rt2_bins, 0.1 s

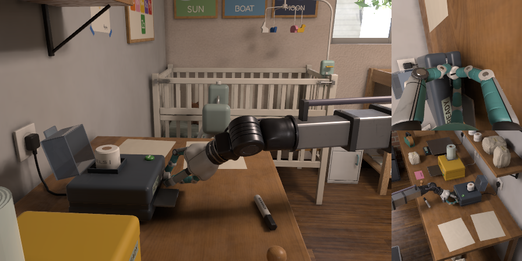R 852 56 44, 74 -33 -58, -33 58 -75, 16, tips 0 -21 146, 6 3 140, -17 11 146. Camera 722 811 408, 8 -95 -30, -100 -8 -1

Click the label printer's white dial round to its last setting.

0 128 128 128 141 124 129 255 128 130 127 129 128 129 129 128 127
